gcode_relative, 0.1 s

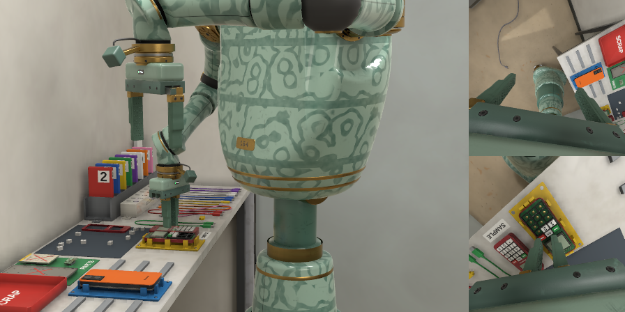R 107 -358 58, 0 0 -100, 95 32 0, 17. L 441 135 360, 0 0 -100, 0 -100 0, 110. Base. Camera 1001 1070 503, -60 -78 -16, -79 61 0

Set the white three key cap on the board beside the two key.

T1 G91 G1 X2.1 Y-6.7 Z0.8 A-0.1 B0.1 C-8.5 S17.0
